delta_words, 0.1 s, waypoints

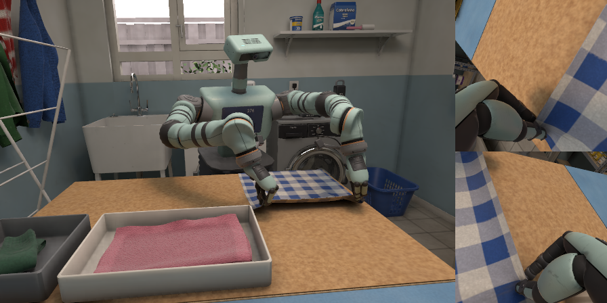R 88 317 669, -2 96 29, 61 24 -75, 0, tips 12 31 104, 15 38 104, 5 38 53. L 338 313 696, 22 92 31, -2 -32 95, 0, tips 12 -35 106, 14 -46 106, 5 -38 53. Base. Camera 1161, -1 25 97, 100 2 0

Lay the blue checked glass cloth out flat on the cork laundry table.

R right 1 down 1 near 5 tipnear 1t504522491i505478487m500500500 L right 1 down 2 near 1 tipaway 0t504470486i506529485m500500500 B500500500
